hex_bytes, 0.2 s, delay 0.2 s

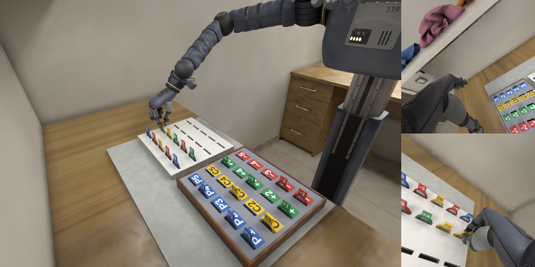R -161 398 718, -5 100 -3, -88 -6 -47, 0, tips 15 38 125, 16 55 126, 6 44 75, -10 40 66, -22 39 59. L 181 -4 312, 0 100 0, 78 0 63, 96, tips 15 12 123, 21 -106 124, 4 -106 125, -13 -107 122, -28 -104 102. Base. Camera 1325, -1 53 85, 100 3 0

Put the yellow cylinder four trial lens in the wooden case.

803806793800800800FF780D8527EB8117B57E88008007D88007FF7D880D7FC7DA800800800800800800000800800800800800800800800800800800800800800800800800800
